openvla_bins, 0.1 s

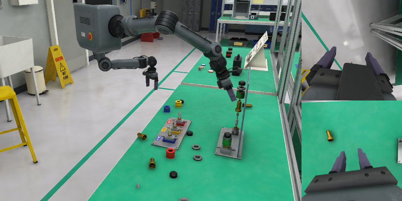R 448 -19 1519, 46 84 29, -13 38 -91, 39. L 9 -111 2239, 0 92 39, 62 31 -72, 94. Base. Camera 1468, 0 -92 -39

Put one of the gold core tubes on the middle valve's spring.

144 124 137 127 125 120 105 128 128 128 128 128 128 255 128 128 128
